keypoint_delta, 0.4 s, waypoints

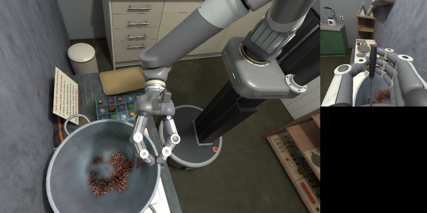R 67 462 111, 4 25 -97, -99 -10 -6, 10, tips 0 -19 176, 30 14 177, 0 14 177, -30 13 177. Base. Camera 950, 16 86 49, 98 -18 0

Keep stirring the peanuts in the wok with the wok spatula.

R478542503490501501510499501t500527487i500486494m500480490r500487495
